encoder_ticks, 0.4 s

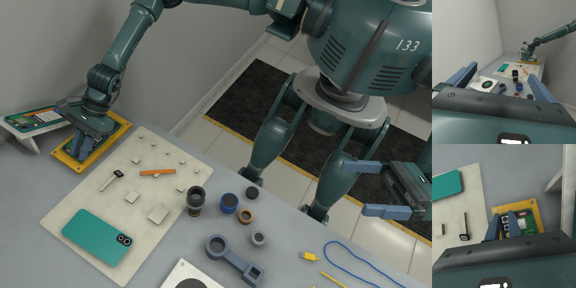R joints 65 74 -86 82 -104 32 16, 552 -503 35, 61 -1 -79, -1 -100 0, 17. L joints 9 12 8 137 -104 74 -50, 402 103 277, 49 -87 -7, -83 -44 -36, 110. Torso joints 379. Base. Camera 808 -13 773, -54 -24 -81, -53 84 11
2784,2890,1072,2978,860,2411,2227,17,2147,2187,2137,3602,870,2892,1484,110,379,0,0,2048

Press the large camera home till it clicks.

2790,2894,1076,2981,866,2421,2221,17,2147,2187,2136,3602,870,2892,1484,110,379,0,0,2048
